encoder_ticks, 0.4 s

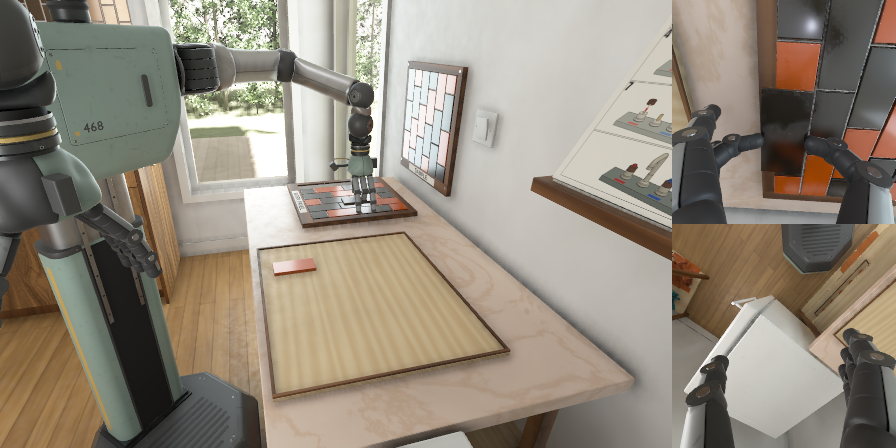R joints -36 134 44 117 -71 30 61, 469 -289 290, 0 0 -100, 0 100 0, 126, tips 0 -75 145, 23 74 147, 0 74 147, -23 74 147. L joints 94 95 -108 102 -74 -2 49, 356 573 65, 2 -2 -100, -68 73 -3, 42, tips 0 31 130, 23 -77 145, 0 -29 131, -23 -79 145. Torso joints 793. Base. Camera 860 -426 520, -46 77 -44, 86 51 0
1640,3577,2544,3374,1236,2386,2740,126,0,-75,145,23,74,147,0,74,147,-23,74,147,3112,3124,818,3203,1204,2020,2610,42,0,31,130,23,-77,145,0,-29,131,-23,-79,145,793,0,0,2048

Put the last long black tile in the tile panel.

1642,3578,2544,3372,1234,2389,2738,126,0,-75,145,23,74,147,0,74,147,-23,74,147,3104,3233,836,3135,1194,2038,2441,27,0,19,125,23,-78,145,0,-12,124,-23,-77,146,791,0,0,2048
